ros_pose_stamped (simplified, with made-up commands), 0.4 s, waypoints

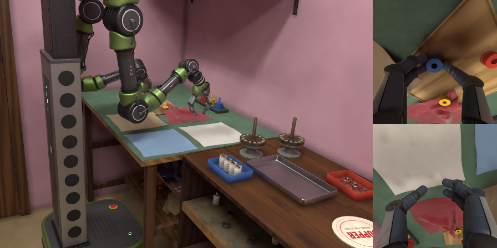R 500 -156 888, 0 0 -100, -98 18 0, 30, tips 0 -24 145, 12 23 146, -12 23 147. L 364 216 823, 0 0 -100, 81 59 0, 30, tips 0 24 146, 12 -24 146, -12 -22 147. Base. Camera -405 -1582 1445, 47 81 -35, 87 -48 6
right_pose: {position: {x: 0.5000, y: -0.1560, z: 0.8879}, orientation: {x: 0.640, y: -0.768, z: 0.002, w: 0.000}}
right_gripper: {position: 0.0297}
right_thumb: {thumb_x: 0.0000, thumb_y: -0.0240, thumb_z: 0.1452}
right_index: {index_x: 0.0115, index_y: 0.0226, index_z: 0.1462}
right_middle: {middle_x: -0.0115, middle_y: 0.0231, middle_z: 0.1466}
left_pose: {position: {x: 0.3642, y: 0.2156, z: 0.8232}, orientation: {x: -0.452, y: -0.892, z: -0.002, w: 0.001}}
left_gripper: {position: 0.0296}
left_thumb: {thumb_x: 0.0000, thumb_y: 0.0237, thumb_z: 0.1457}
left_index: {index_x: 0.0115, index_y: -0.0235, index_z: 0.1463}
left_middle: {middle_x: -0.0115, middle_y: -0.0225, middle_z: 0.1466}
base: {forward: 0.0000, left: 0.0000, turn_left: 0.000}

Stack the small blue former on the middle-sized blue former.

right_pose: {position: {x: 0.5000, y: -0.1565, z: 0.8878}, orientation: {x: 0.645, y: -0.764, z: 0.000, w: -0.001}}
right_gripper: {position: 0.0295}
right_thumb: {thumb_x: 0.0000, thumb_y: -0.0241, thumb_z: 0.1452}
right_index: {index_x: 0.0115, index_y: 0.0227, index_z: 0.1462}
right_middle: {middle_x: -0.0115, middle_y: 0.0232, middle_z: 0.1465}
left_pose: {position: {x: 0.3642, y: 0.2156, z: 0.8232}, orientation: {x: -0.452, y: -0.892, z: -0.002, w: 0.000}}
left_gripper: {position: 0.0102}
left_thumb: {thumb_x: 0.0000, thumb_y: 0.0195, thumb_z: 0.1450}
left_index: {index_x: 0.0115, index_y: -0.0216, index_z: 0.1463}
left_middle: {middle_x: -0.0115, middle_y: -0.0201, middle_z: 0.1466}
base: {forward: 0.0001, left: 0.0000, turn_left: 0.000}
